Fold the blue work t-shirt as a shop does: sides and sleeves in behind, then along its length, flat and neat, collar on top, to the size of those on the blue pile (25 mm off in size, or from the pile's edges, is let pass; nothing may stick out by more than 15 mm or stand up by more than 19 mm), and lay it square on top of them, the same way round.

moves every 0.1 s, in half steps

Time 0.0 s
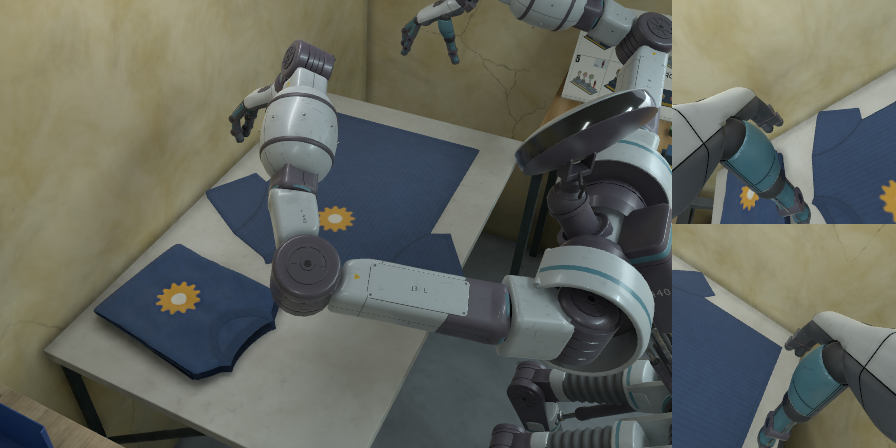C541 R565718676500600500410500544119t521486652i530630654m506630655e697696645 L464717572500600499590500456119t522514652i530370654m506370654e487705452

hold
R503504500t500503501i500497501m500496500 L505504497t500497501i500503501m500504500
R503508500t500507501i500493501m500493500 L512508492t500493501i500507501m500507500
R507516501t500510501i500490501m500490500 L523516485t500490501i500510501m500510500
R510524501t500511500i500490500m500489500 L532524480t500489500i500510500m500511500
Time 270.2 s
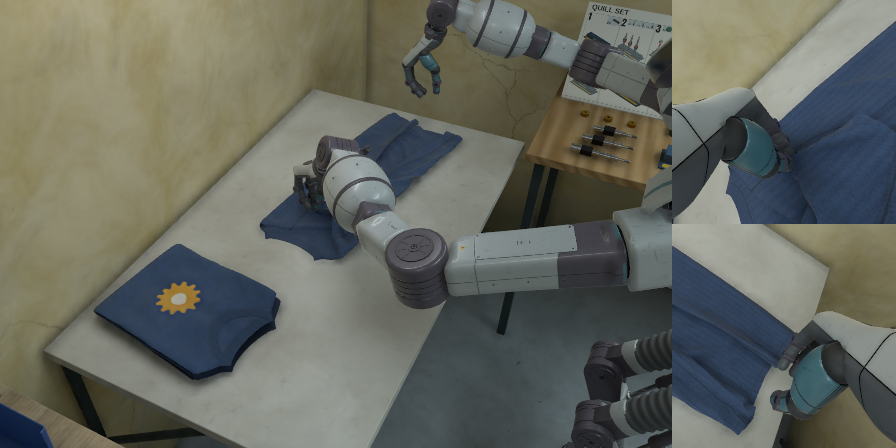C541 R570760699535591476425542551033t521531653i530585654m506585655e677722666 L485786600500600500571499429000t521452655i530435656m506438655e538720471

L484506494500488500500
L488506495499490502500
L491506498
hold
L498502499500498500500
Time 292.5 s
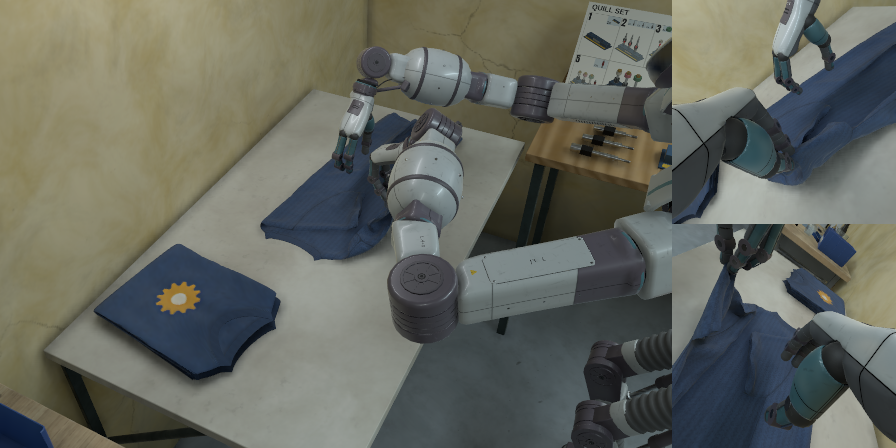C541 R514766624501600501444501417074t521510653i529605655m506605655e634734642 L534755572500600499581500441000t521452655i530435656m506438655e536709442

R514500567503512497500
R516502568503512497500
R517502569504512498500e522486521
R519502571504512498500e523486522
R520502572501512498500e522486521
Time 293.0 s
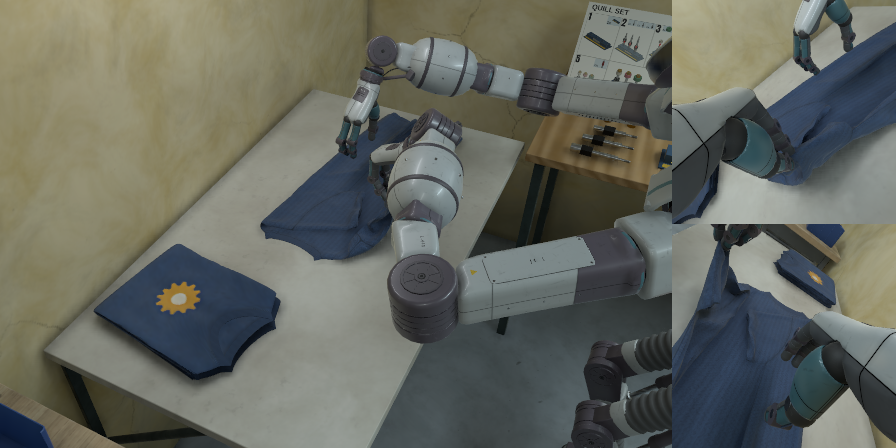C541 R518766639502600503437504422074t521510653i529605655m506605655e639731647 L534755572500600499581500441000t521452655i530435656m506438655e536708442

R520506569501512498500
R522506573504512498500
R523506572504512498500
R526508574503512497500
R528510573503512497500
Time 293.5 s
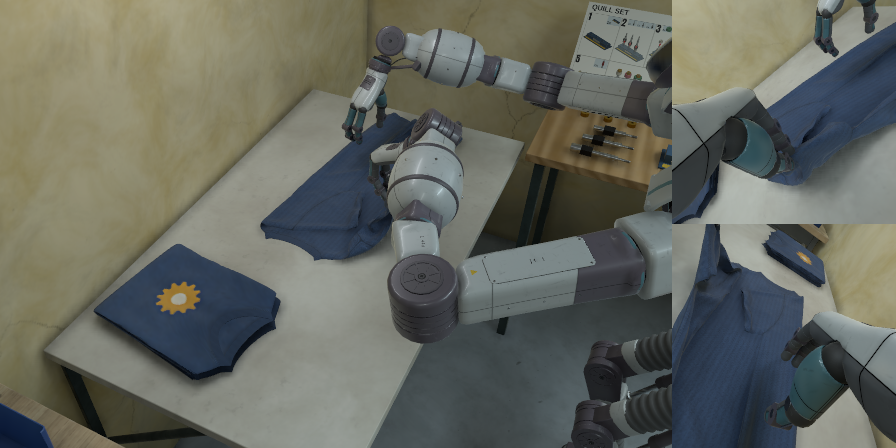C541 R524768657504600504429506430074t521510653i529605655m506605655e644729651 L534755572500600499581500441000t521452655i530435656m506438655e536709442

R529512571504512498500
R527512564503510500500
R525510557503508500500
R518508541501506498500
R512506529501504498500
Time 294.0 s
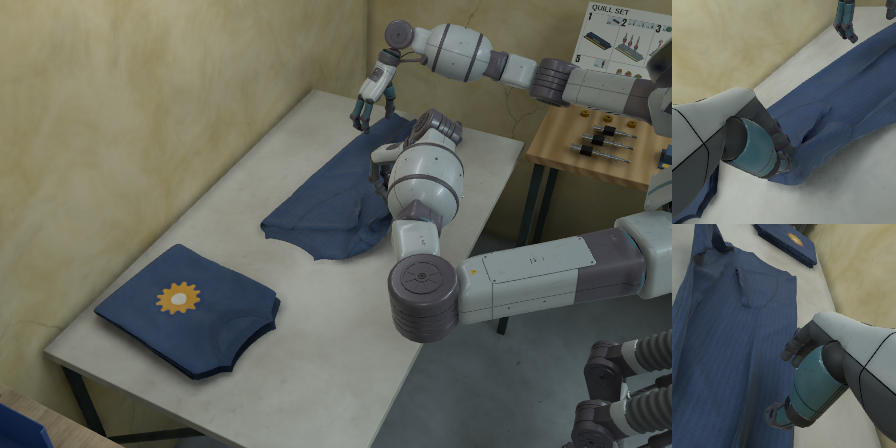C541 R531771674506600505423508436074t521510653i529605655m506605655e648729654 L534755572500600499581500441000t521452655i530435656m506438655e536709442

R507504516
hold
hold
hold
L503498503
L505496507
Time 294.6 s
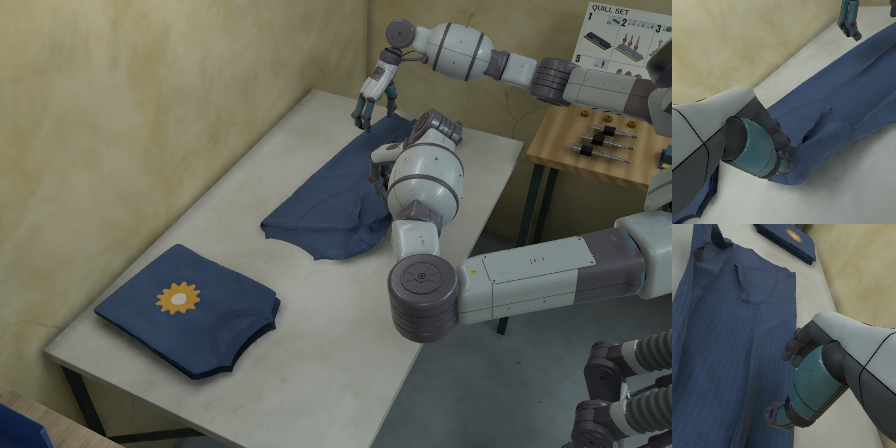C541 R532771676507600505423509437074t521510653i529605655m506605655e648728654 L534755572500600499581500441000t521452655i530435656m506438655e536709442

L508494512
L510494516e497494516
L513492519e496490520
L515490520
L515492520
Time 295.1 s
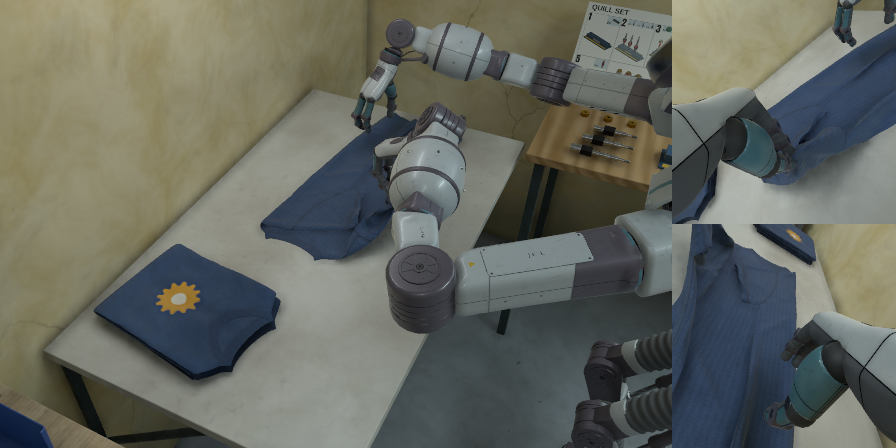C541 R532771676507600505423509437074t521510653i529605655m506605655e648728654 L536753576500600499581500441000t521452655i530435656m506438655e536707447

L512492520
L508494515
L507494511
hold
hold
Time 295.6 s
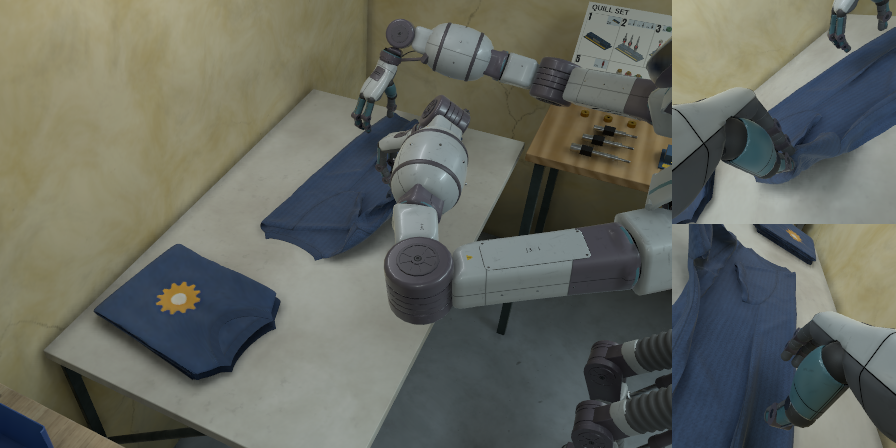C541 R532771676507600506423509437074t521510653i529605655m506605655e648728654 L539752580500600499581500441000t521452655i530435656m506438655e535707451

hold
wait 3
L500502497
L500506494
L501510490
L502512488
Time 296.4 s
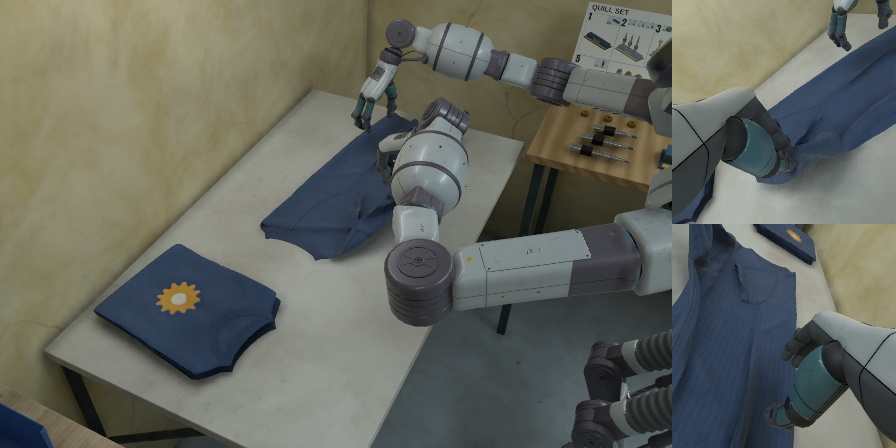C541 R532771676507600505423509437074t521510653i529605655m506605655e648728654 L539753579500600499581500441000t521452655i530435656m506438655e535708449

L503514484
L501518483
L501520480
L500518482
L501514483
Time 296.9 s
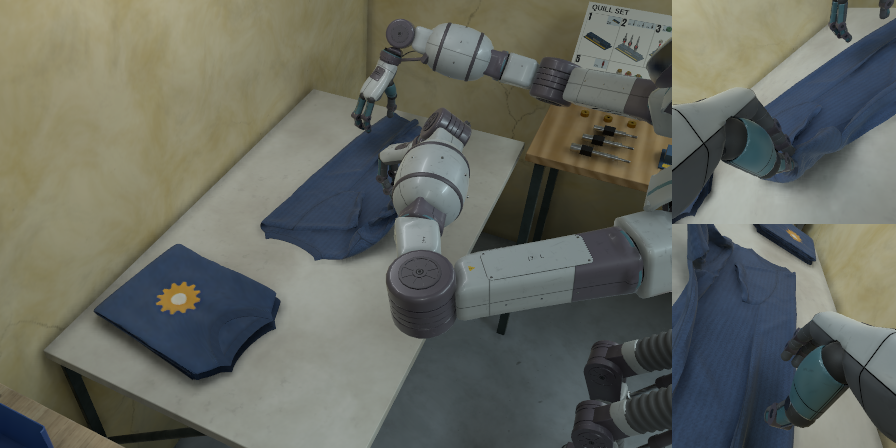C541 R532771676507600505423509437074t521510653i529605655m506605655e648728654 L539757574500600499581500441000t521452655i530435656m506438655e536710445

L502512486e501500483
Re505494504 L501512490e502498486
L498508493
hold
L501502498
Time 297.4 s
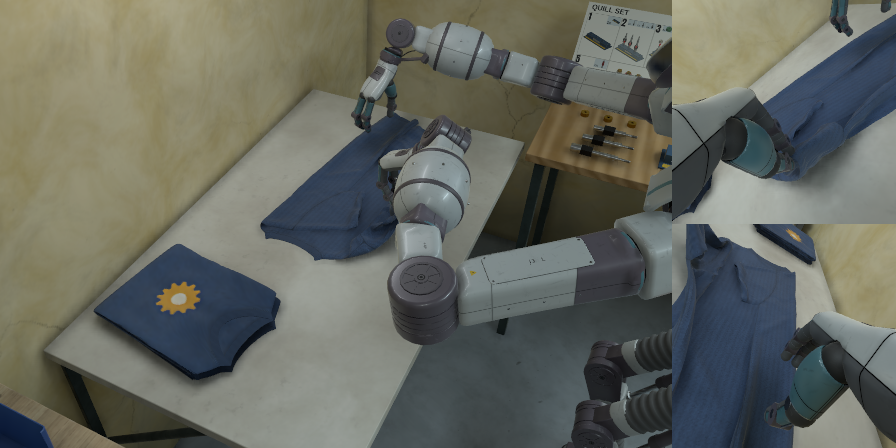C541 R532771677507600506423509437074t521510653i530605655m506605655e649727654 L539759572500600499581500441000t521452655i530435656m506438655e537710442

hold
hold
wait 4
L493496502
L488494505
L481492510
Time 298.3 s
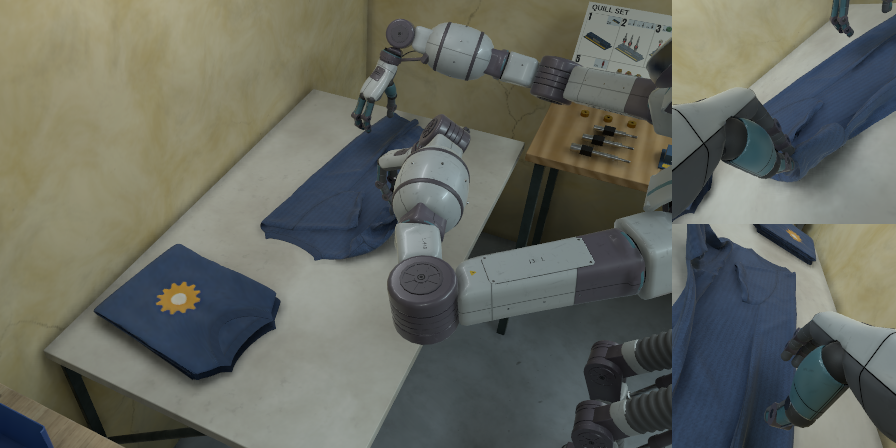C541 R532771676507600506423509437074t521510653i530605655m506605655e649728654 L538759572500600499581500441000t521452655i530435656m506438655e537710443

L477492512
L470490514
L463490516
L462492518
L463494519e497490513
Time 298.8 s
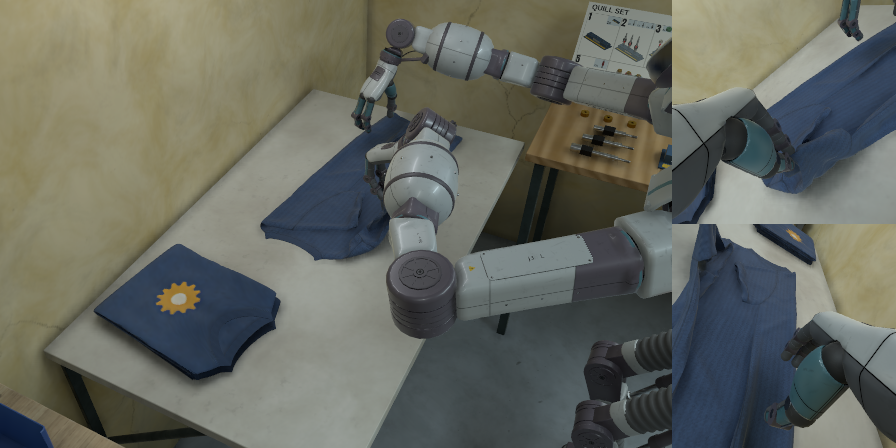C541 R532771676507600506423509437074t521510653i530605655m506605655e649728654 L531757576500600499581499441000t521452655i530435656m506438655e536709445

L465496517
L467498517
L467504517
L467508517
L469514515
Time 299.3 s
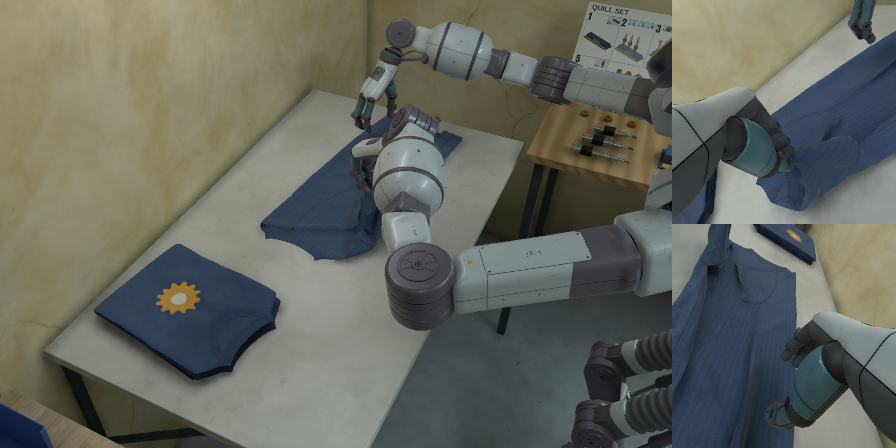C541 R532771676507600506423509437074t521510653i530605655m506605655e649728654 L522757580500600499581499441000t521452655i530435656m506438655e536709449

L470518517
L472524518
L473526519e500508516
L473530519e500508516
L473530519e501510517
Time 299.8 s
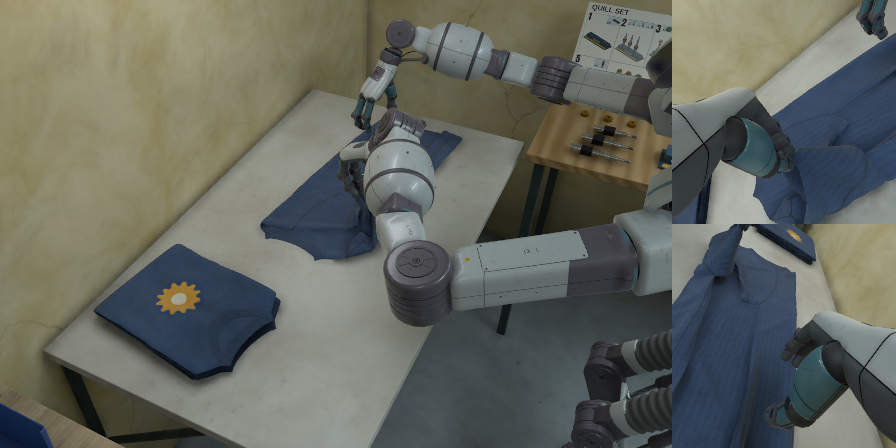C541 R532771676507600506423509437074t521510653i529605655m506605655e649728654 L515763585500600499581499441000t521452655i530435656m506438655e536711453

L475532518e503516515
L475532518e503514515
L473534517e501514517
L472530518
L472528518
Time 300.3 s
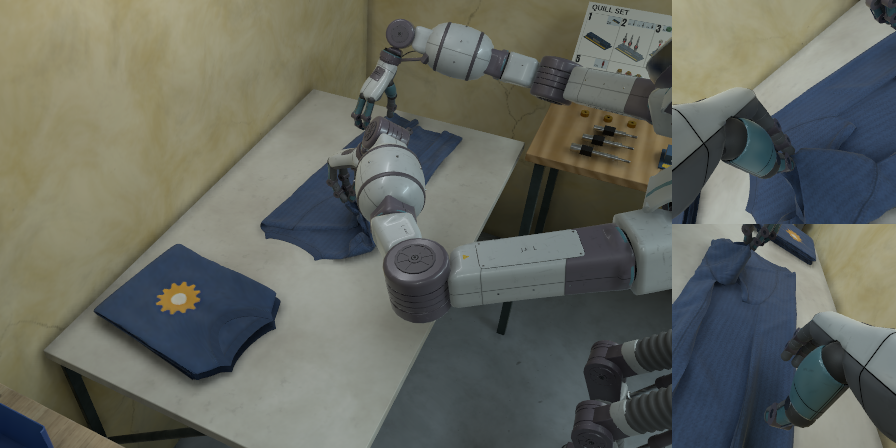C541 R532771676507600506423509437074t521510653i530605655m506605655e649728654 L508771589500600499581499441000t521452655i530435656m506438655e536714458

L472524518
L472524518
L472524518
L473526517
L472526515
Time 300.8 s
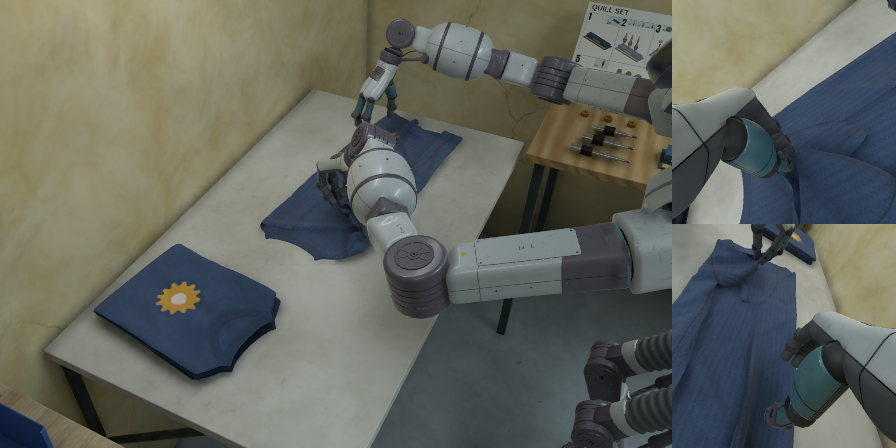C541 R532771676507600506423509437074t521510653i530605655m506605655e649728654 L501777594500600499581499441000t521452655i530435656m506438655e537717463

L473526517e503506521
L473524519e503504524
L472524518e505506522
L472528515e505512522
L476524513e505510519
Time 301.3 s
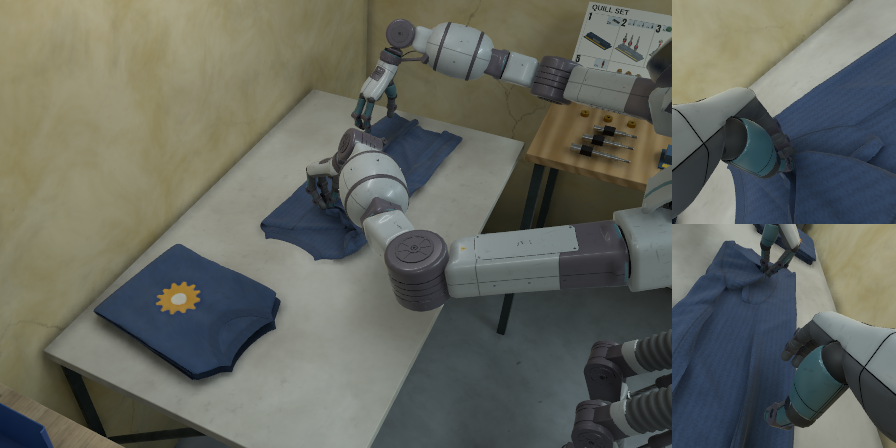C541 R532771676507600506423509437074t521510653i530605655m506605655e649727654 L495783598500600499581499441000t521452655i530435656m506438655e538719469

L480520512e504508517
L484514510
L489510507
L495506503
hold
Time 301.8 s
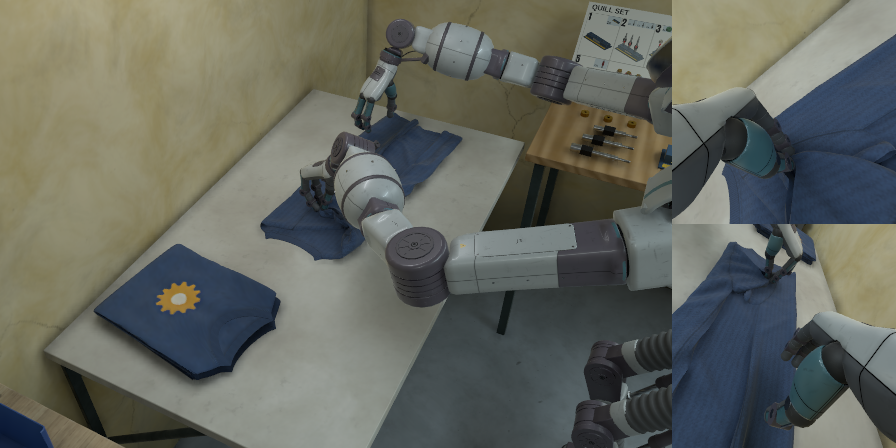C541 R532771676507600505423509437074t521510653i529605655m506605655e649727654 L491787601500600499581499441000t521452655i530435656m506438655e539721473

hold
hold
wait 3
R504500508
R510502519499498502500
R517502533499496502500
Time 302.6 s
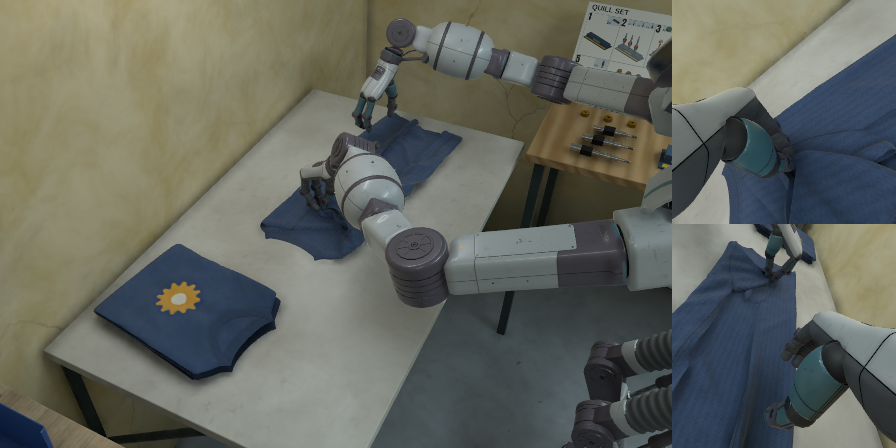C541 R533771678506600505423508437074t521510653i529605655m506605655e649727654 L491787600500600499581500441000t521452655i530435656m506438655e539721473

R523506541497494503500
R525510547497492503500
R530518551497490503500
R528520550497488503500
R527524546496488505500
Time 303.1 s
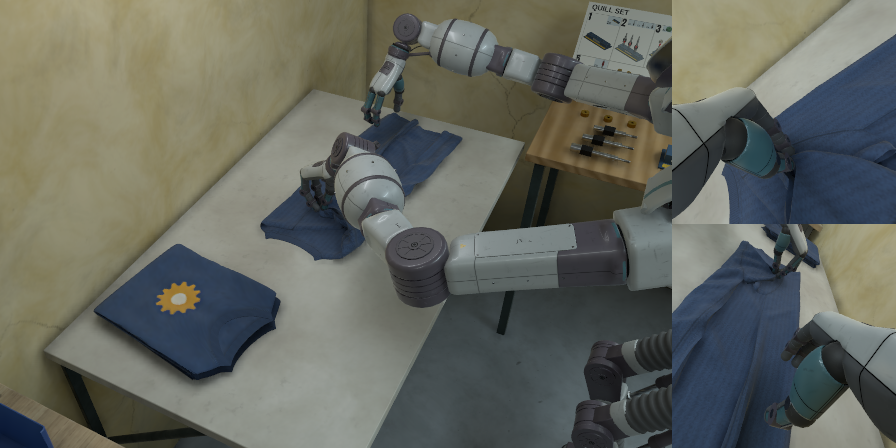C541 R539774689503600503428504431074t521510653i530605655m506605655e649726655 L491787601500600499581500441000t521452655i530435656m506438655e539721473

R523526538496488505500
R523530532497490503500
R521532528499492502500
R519536524499494502500
R514538517
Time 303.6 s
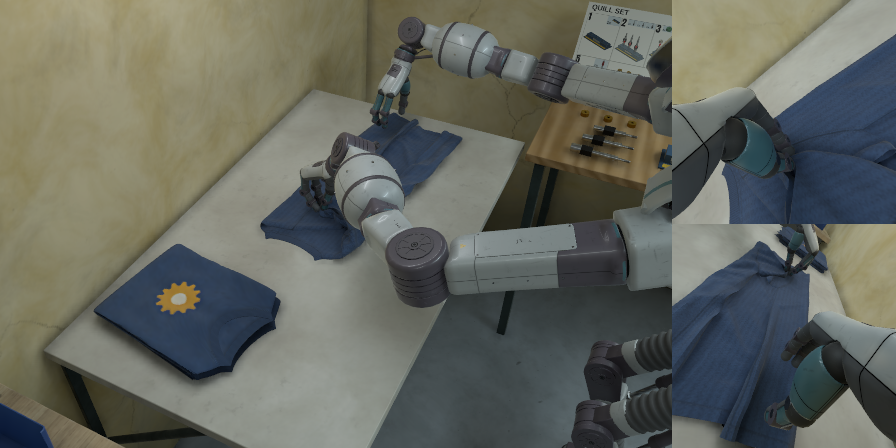C541 R545782697500600500434500425074t521510653i530605655m506605655e647726654 L491787601500600499581500441000t521452655i530435656m506438655e539721473

R511538509
R507532504
R506524502
R503514503
hold
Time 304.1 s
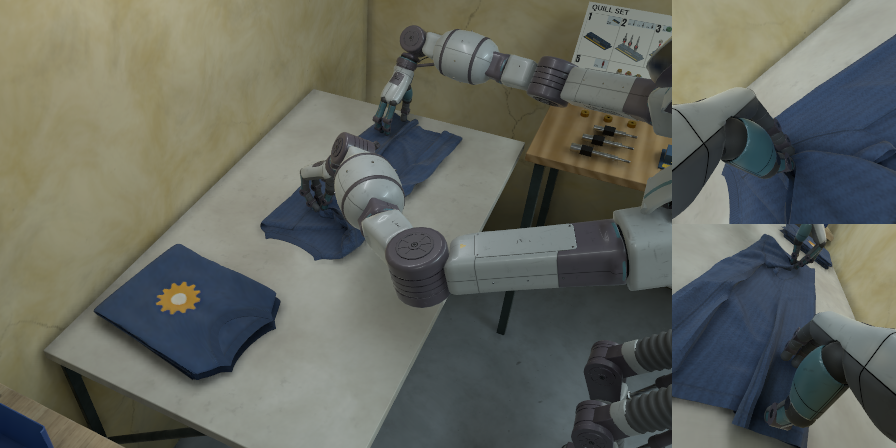C541 R547789699500600500434500425074t521510653i529605655m506605655e646728653 L491787601500600499581500441000t521452655i530435656m506438655e539721473

hold
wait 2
R501500498
R503500497
R507500495
R511498493
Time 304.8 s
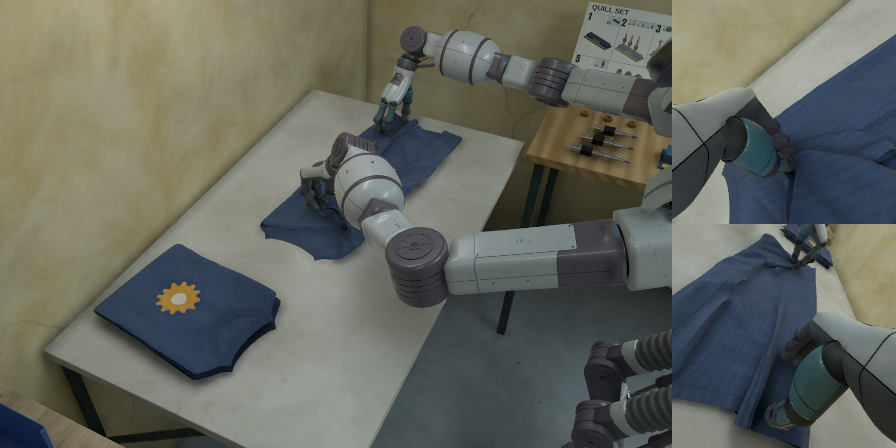C541 R547789698500600500434500425074t521510653i530605655m506605655e648729653 L491787601500600499581500441000t521452655i530435656m506438655e539721473

R514498493
R515498492
R515500492
R515500489e529508512
R516500490e529508512
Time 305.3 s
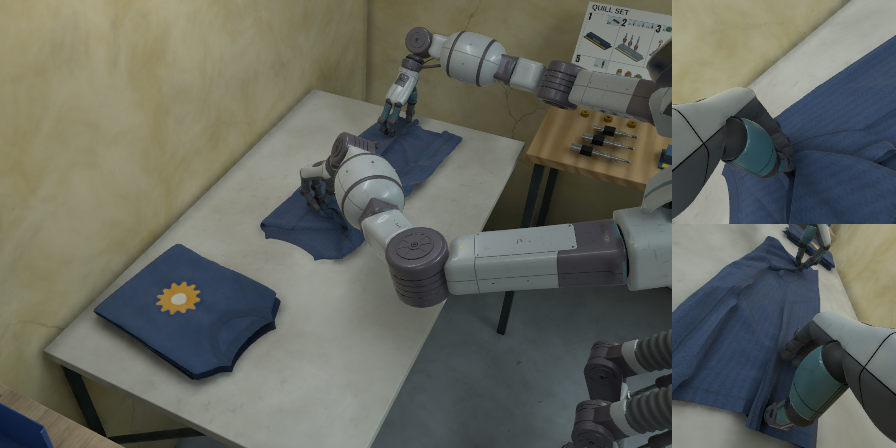C541 R551789696500600501434500425074t521510653i529605655m506605655e655732656 L491787601500600499581500441000t521452655i530435656m506438655e539721473

R516498490e528508510
R515500489e525510508
R515502492
R515502489
R515500492
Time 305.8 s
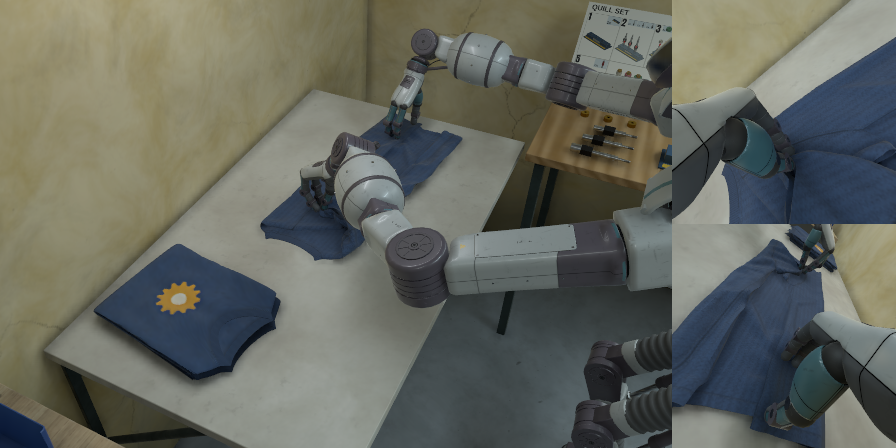C541 R554789693500600501434500425074t521510653i529605655m506605655e662734658 L491787601500600499581500441000t521452655i530435656m506438655e539721472

R515500492
R513500490
R512500489
R512500492
R509502495
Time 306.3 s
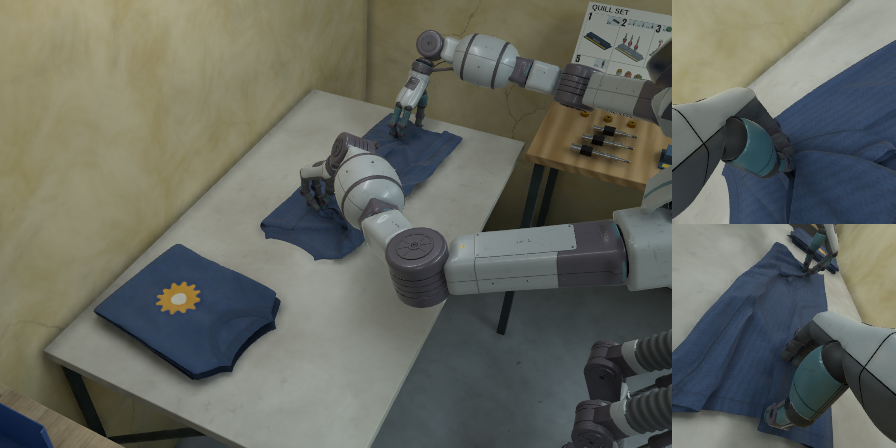C541 R558789691500600501434500425074t521510653i529605655m506605655e667736659 L491787601500600499581500441000t521452655i530435656m506438655e539721472

R505500497
hold
hold
R500500500
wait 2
R500502500
R500504500
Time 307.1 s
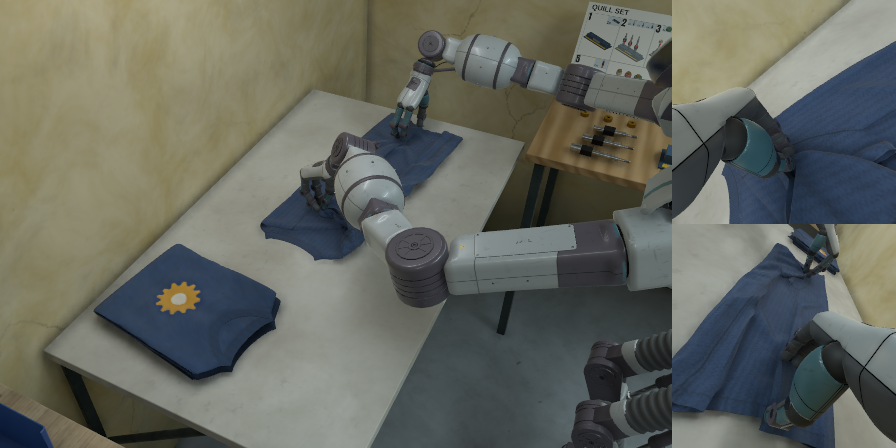C541 R558789691500600500434500425074t521510653i529605655m506605655e668736659 L491787601500600499581500441000t521452655i530435656m506438655e539721473

R500508500
R500508500
R500508500i501500500
R500506500
hold
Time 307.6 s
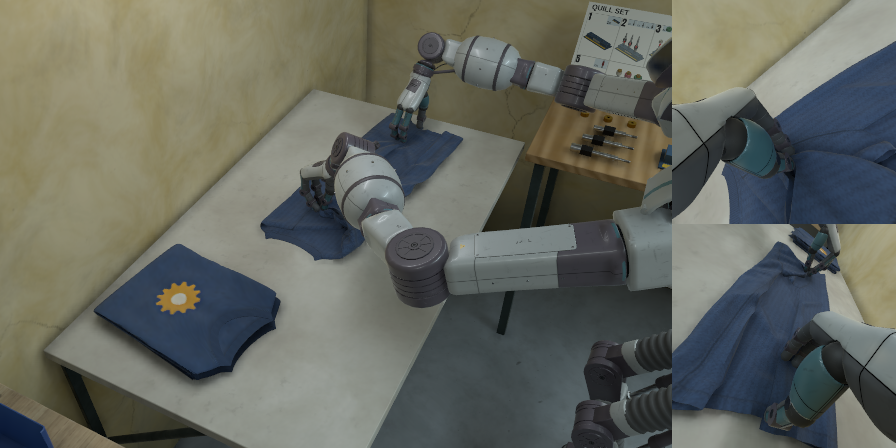C541 R558790691500600500434500425074t521510653i530605655m506605655e668737659 L491787601500600499581500441000t521452655i530435656m506438655e539721473

R500504500i500501500
R500504500
R500506500m499501500
hold
hold
Rm500501500
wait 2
R500494500
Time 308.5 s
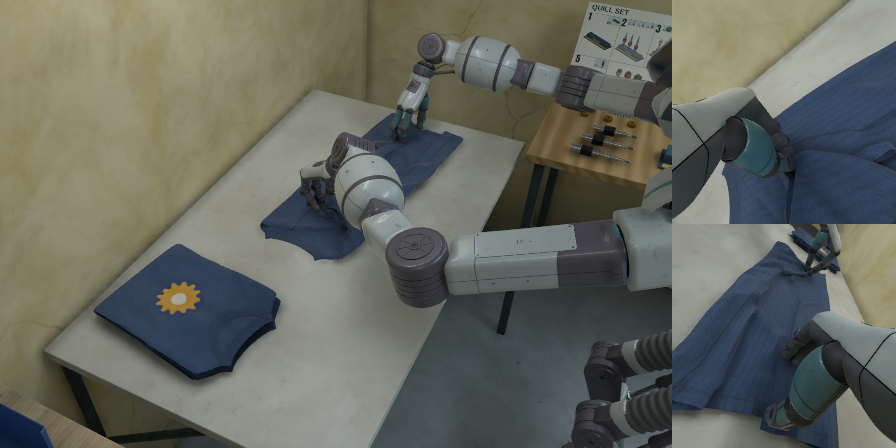C541 R558791691500600500434500425075t521510653i530605655m506605655e668737659 L491787601500600499581500441000t521452655i530435656m506438655e539721473

R500484500m500501500
R498468499
R500458497
R497450495498500499500
R496452492m500499500
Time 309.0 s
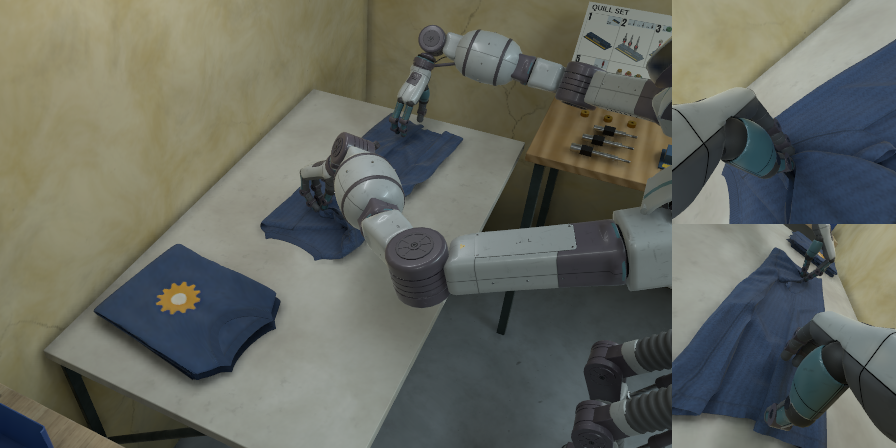C541 R558783690500600500434500425075t521510653i530606655m506606655e668735660 L491787601500600499581500441000t521452655i530435656m506438655e539721473

R492454485498502499500
R491460479501504498500
R486462470500506500500
R482462462
R476466454500504500500
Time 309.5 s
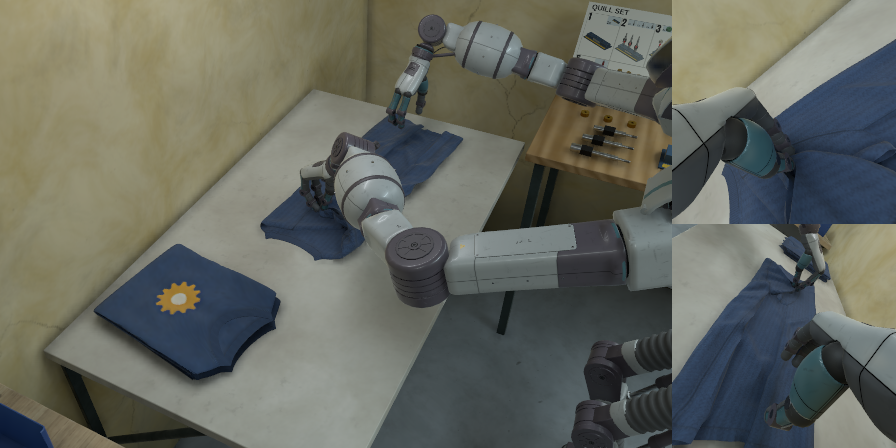C541 R556773685500600500432500427075t521510653i530606655m506605655e669733661 L491787601500600499581500441000t521452655i530435656m506438655e539721473

R474468447500504500500e497496500
R471474439500506500500e497498500
R469478435e493502496
R469486435497504500500e487508494
R471490441
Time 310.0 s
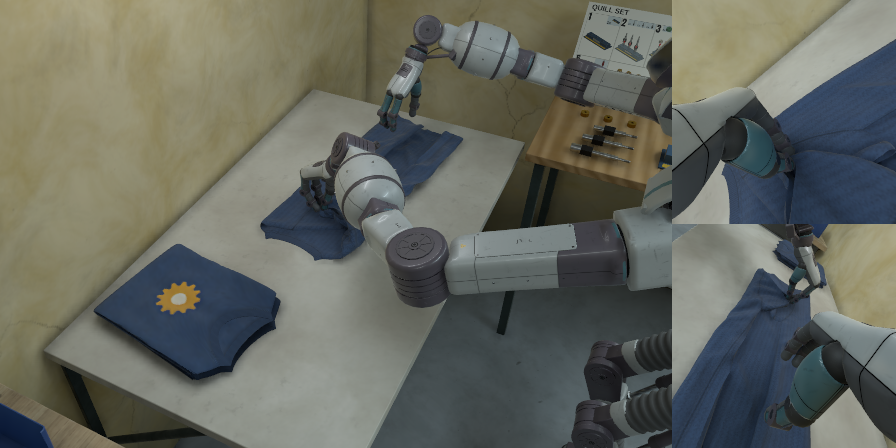C541 R548766669501600500429501429075t521510653i530606655m506605655e667733660 L491787601500600499581500441000t521452655i530435656m506438655e539721473

R478496455500502500500
R483498467500502500500
R491500482
hold
hold
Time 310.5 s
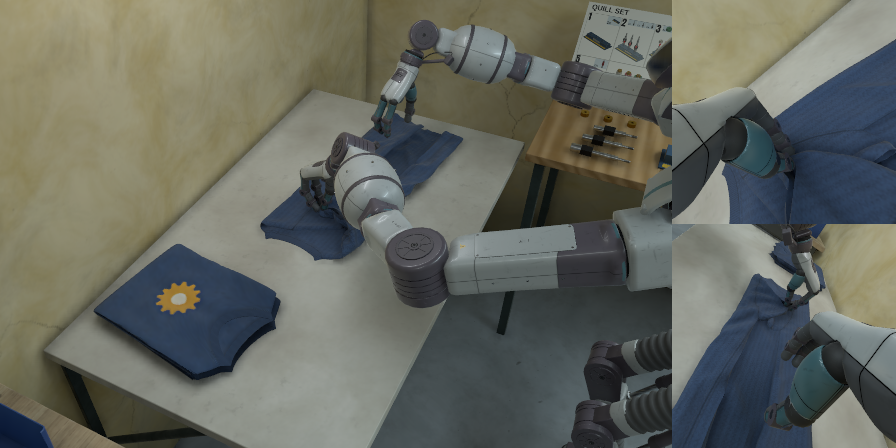C541 R544766662501600500428501431075t521510653i530606655m506605655e665734659 L491787601500600499581500441000t521452655i530435656m506438655e539721473

hold
L499500502t501488496i499508497m500501498
Lt501499498i500498499m499492500
L495500503t500511499i500486500m500489499
L493502505t500516499i500483499m500483500
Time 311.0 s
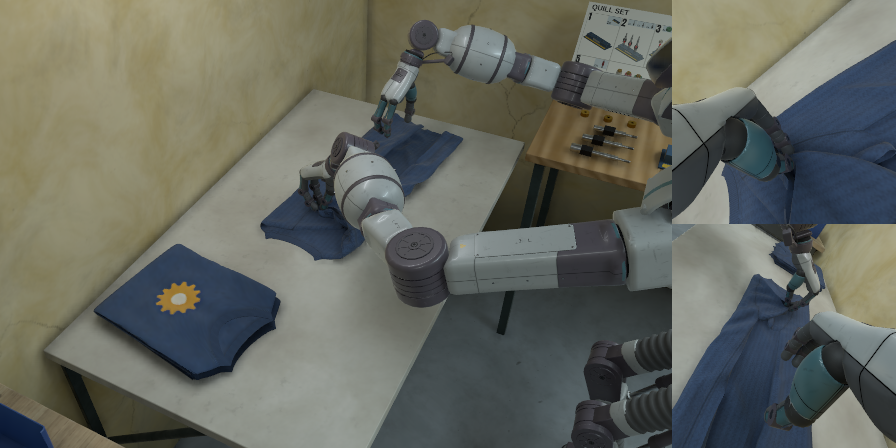C541 R544766662501600500428501430075t521510653i530606655m506605655e665734659 L490787601500600499581500441001t521453653i530432655m506432654e539721473

L492502506t500516500i500484499m500486500
L491502505t500508500m500489501
L491502505i500497500
L492502506
L493502505m500499500
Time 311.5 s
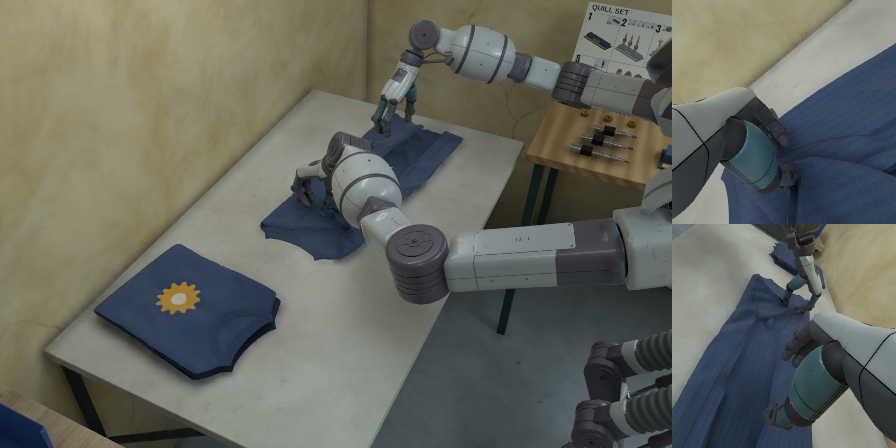C541 R544766662501600500428501430075t521510653i530606655m506605655e665734659 L488788602500600499581500441031t521468653i530416654m506417655e539721475

L493502505
L495500503
L497500503
hold
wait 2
L496494502t500503500i500497500m500497500
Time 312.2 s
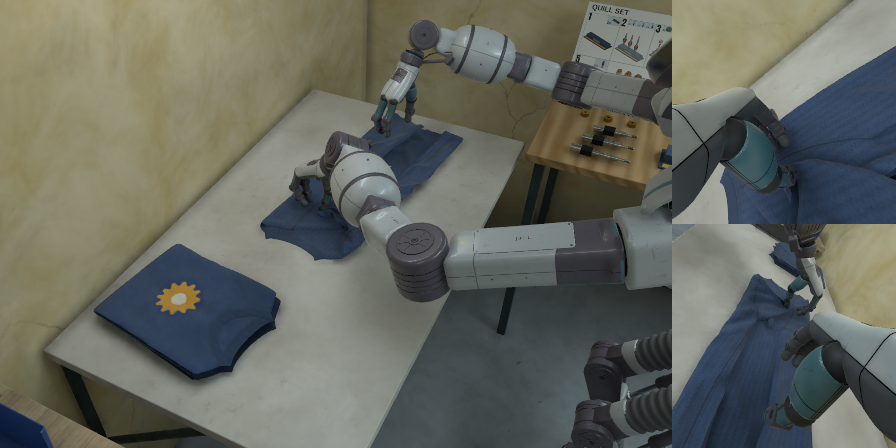C541 R544766662501600500428501430075t521510653i530606655m506605655e665734659 L487788603500600499581500441031t521468653i530416654m506416655e539721476

L493488505t500507500i500493500m500493500
L488478508t500510500i500490500m500490500
L488472508t500511500i500489500m500489500
L487466510t500511500i500489500m500489500e497478510
L489464509t500511500i500489500m500489500e497476510
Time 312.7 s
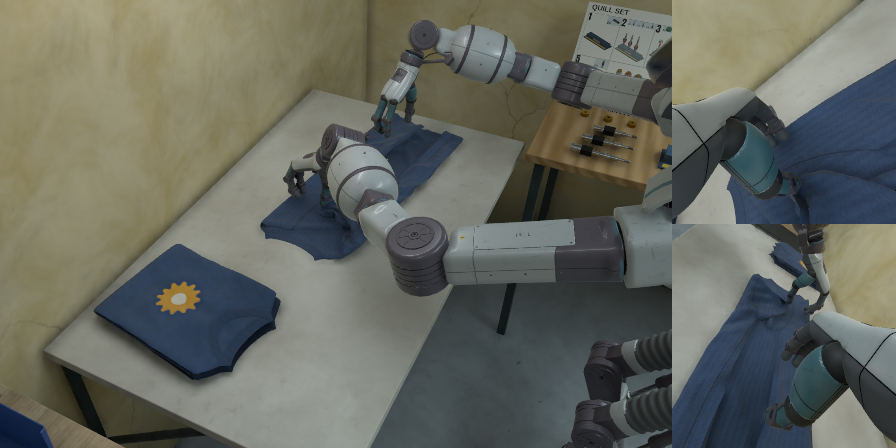C541 R544766662501600500428501430075t521510653i530606655m506605655e665734659 L484783605500600499581500441057t521481653i530403655m506403655e539719478

L493468505500506500500t500512500i500489500m500489500e496480502
L499474502500512500500t500512500i500489500m500489500
L502480494500520500500t500512500i500489500m500489500
L506478492500526500500t500511500i500490500m500489500
L512482486500528500500
